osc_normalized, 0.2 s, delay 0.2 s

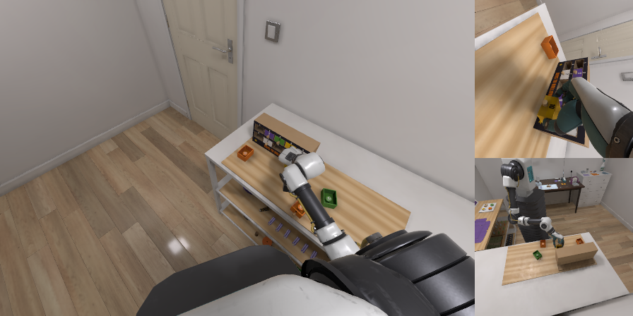R 445 -398 90, 18 -49 -85, 92 39 -3, 31, tips 15 15 124, 15 76 126, 7 45 63, -10 43 56, -22 42 50. Base. Camera 62 -28 745, 59 -19 -78, -31 -95 0

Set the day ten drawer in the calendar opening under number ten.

[0.003, -0.012, -0.032, -0.087, -0.044, 0.013, 0.68, 0.000, 0.000, 0.000, 0.000, 0.000, 0.000, 0.000, 0.000, 0.000, 0.000, 0.000, 0.000, 0.000, 0.000, 0.000, 0.000, 0.000, 0.000]
